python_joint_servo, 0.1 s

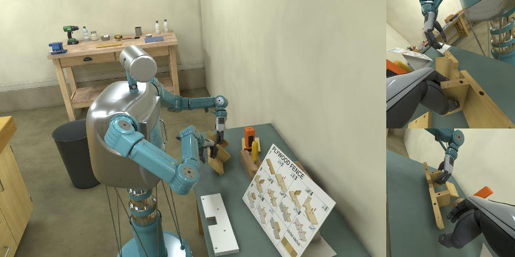R joints 63 18 -85 121 29 -75 51, 355 66 121, 3 4 -100, 66 75 5, 40, tips 15 19 124, 21 74 125, 4 75 126. L joints 18 49 -10 96 86 -88 -65, 391 320 69, -9 -2 -100, -17 99 0, 12, tips 14 -32 124, 24 -58 126, 6 -59 125. Torso joints 333. Base. Camera 538 -1336 1055, -15 87 -47, 99 13 -8
right.servo_j([1.094, 0.314, -1.479, 2.108, 0.509, -1.304, 0.893])
right.gripper.move(0.040)
right.move_thumb(0.015, 0.019, 0.124)
right.move_index(0.021, 0.074, 0.125)
right.move_middle(0.004, 0.075, 0.126)
left.servo_j([0.316, 0.847, -0.179, 1.682, 1.500, -1.535, -1.134])
left.gripper.move(0.012)
left.move_thumb(0.014, -0.032, 0.124)
left.move_index(0.024, -0.058, 0.126)
left.move_middle(0.006, -0.059, 0.125)
torso.move(0.333)
base.move(0.000, 0.000, 0.000)

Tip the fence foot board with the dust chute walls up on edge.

right.servo_j([1.094, 0.313, -1.479, 2.106, 0.510, -1.303, 0.893])
right.gripper.move(0.041)
right.move_middle(0.004, 0.075, 0.125)
left.servo_j([0.496, 0.785, -0.288, 1.459, 1.520, -1.671, -1.123])
left.gripper.move(0.000)
left.move_thumb(0.017, -0.058, 0.114)
left.move_index(0.021, -0.043, 0.121)
left.move_middle(0.005, -0.049, 0.121)
